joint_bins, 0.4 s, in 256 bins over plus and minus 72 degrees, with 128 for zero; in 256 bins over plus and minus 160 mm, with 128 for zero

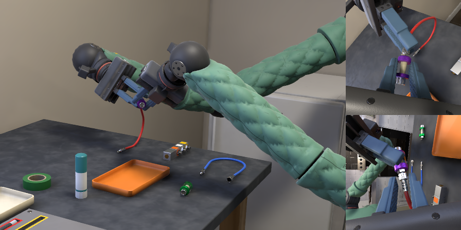R joints 59 6 -28 61 -76 108 -6, 894 45 1011, -53 77 -36, 52 -4 -86, 20. L joints 50 28 -32 98 -107 74 -67, 896 86 1014, 35 -71 -61, -82 9 -57, 20. Torso joints 629. Camera 1172 1430 1352, -25 -93 -26, -97 25 4

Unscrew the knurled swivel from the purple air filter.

124 125 129 114 166 126 173 0 128 128 128 128 128 128 128 0 128
